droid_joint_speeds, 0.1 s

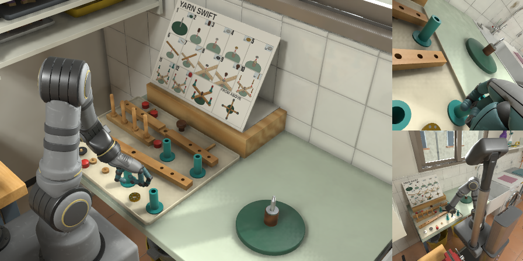R joints -1 11 42 142 -55 57 146, 313 87 54, 0 0 -100, 49 -87 0, 28, tips 13 11 91, 13 67 92, 5 37 62. Torso joints 579. Base. Camera -265 -717 991, 57 56 -61, 70 -72 0

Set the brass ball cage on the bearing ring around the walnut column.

[0.00, 0.00, 0.00, 0.00, 0.00, 0.00, 0.00, 0.65, 0.000, 0.000, 0.000, 0.000, 0.000, 0.000, 0.000, 0.000, 0.000, 0.000, 0.000, 0.000, 0.00]
